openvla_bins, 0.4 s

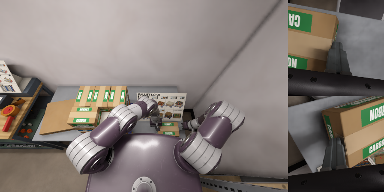R 305 284 1001, -45 44 77, -89 -26 -37, 0. L 110 281 1002, 15 73 67, -99 8 12, 0. Base. Head 0 58. Camera 1087, 0 -53 -85

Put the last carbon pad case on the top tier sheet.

128 118 111 128 129 128 0 128 118 111 128 128 128 0 128 128 128 128 128
